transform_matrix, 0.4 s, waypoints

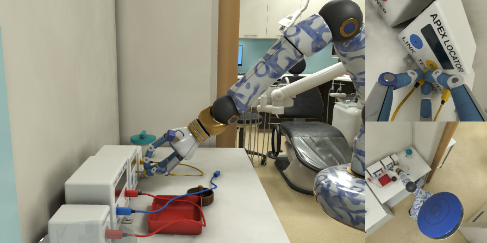R 667 206 956, 77 13 -62, 44 -81 39, 6, tips 0 -14 145, 4 2 144, -12 7 146. Base. Camera 384 1070 1269, 21 -96 -20, -98 -22 0
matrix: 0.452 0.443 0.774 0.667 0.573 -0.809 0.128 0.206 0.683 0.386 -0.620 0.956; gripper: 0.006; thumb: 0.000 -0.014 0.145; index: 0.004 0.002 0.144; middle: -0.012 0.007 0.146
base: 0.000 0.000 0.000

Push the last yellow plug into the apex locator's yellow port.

matrix: 0.403 0.416 0.815 0.676 0.568 -0.812 0.134 0.208 0.718 0.409 -0.564 0.955; gripper: 0.000; thumb: 0.000 0.001 0.137; index: -0.010 -0.007 0.133; middle: 0.006 -0.004 0.134
